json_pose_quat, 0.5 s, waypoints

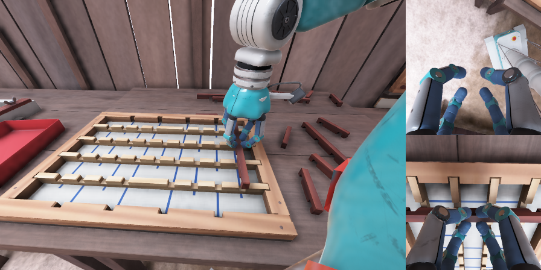R 272 -294 64, 1 0 -100, 1 100 0, 14, tips 0 -13 122, 14 0 122, 0 14 122, -14 0 122. L 389 303 226, -1 0 -100, 41 -91 0, 31, tips 0 22 123, 22 0 123, 0 -22 123, -22 0 123. Base. Head -43 38. Camera 139 -59 278, 58 -54 -61, -68 -73 0
{"right": {"position": [0.272, -0.294, 0.064], "rotation": [0.003, 0.006, 1.000, 0.002], "gripper": 0.014, "thumb": [0.000, -0.013, 0.122], "index": [0.014, 0.000, 0.122], "middle": [0.000, 0.014, 0.122], "ring": [-0.014, 0.000, 0.122]}, "left": {"position": [0.389, 0.303, 0.226], "rotation": [0.000, -0.978, -0.209, 0.005], "gripper": 0.031, "thumb": [0.000, 0.022, 0.123], "index": [0.022, 0.000, 0.123], "middle": [0.000, -0.022, 0.123], "ring": [-0.022, 0.000, 0.123]}, "base": [0.000, 0.000, 0.000], "head": [-0.752, 0.658]}

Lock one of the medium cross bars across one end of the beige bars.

{"right": {"position": [0.273, -0.294, 0.040], "rotation": [0.000, 0.010, 1.000, -0.001], "gripper": 0.000, "thumb": [0.000, 0.008, 0.107], "index": [-0.018, 0.001, 0.096], "middle": [0.000, -0.018, 0.096], "ring": [0.019, 0.001, 0.096]}, "left": {"rotation": [0.001, -0.979, -0.204, 0.005], "thumb": [0.000, 0.023, 0.123], "index": [0.023, 0.000, 0.123], "ring": [-0.023, 0.000, 0.123]}, "base": [0.000, 0.000, 0.001]}
